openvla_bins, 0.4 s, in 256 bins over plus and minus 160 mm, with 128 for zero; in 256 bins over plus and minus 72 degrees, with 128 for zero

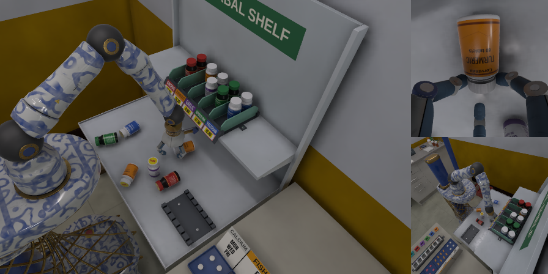R -136 55 1211, -11 53 84, -17 82 -54, 48, tips 0 -26 147, 28 17 147, -32 19 146. Base. Camera 1728, 5 -65 -76

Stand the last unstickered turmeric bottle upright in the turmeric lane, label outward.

109 124 112 125 116 121 60 128 129 128 129 127 128 128 128 128 128 128 128
